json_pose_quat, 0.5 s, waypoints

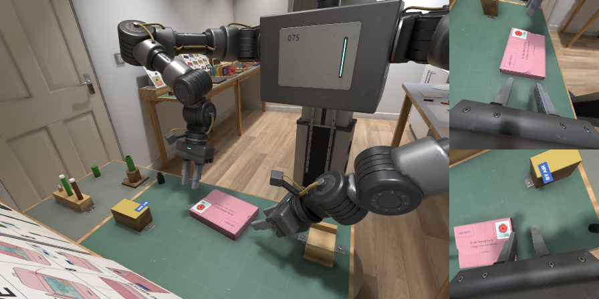R 480 -222 876, 39 0 -92, 3 -100 1, 30. L 473 17 852, -5 -74 -67, -100 6 0, 43. Camera 839 213 1265, -69 -56 -46, -59 80 -8
{"right": {"position": [0.480, -0.222, 0.876], "rotation": [0.001, 0.980, 0.017, 0.198], "gripper": 0.030}, "left": {"position": [0.473, 0.017, 0.852], "rotation": [0.296, 0.626, -0.666, 0.276], "gripper": 0.043}}

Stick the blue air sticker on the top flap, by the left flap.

{"right": {"position": [0.566, -0.279, 0.901], "rotation": [-0.010, 0.986, 0.078, 0.149]}, "left": {"position": [0.455, 0.108, 0.913], "rotation": [0.312, 0.591, -0.696, 0.262], "gripper": 0.060}}
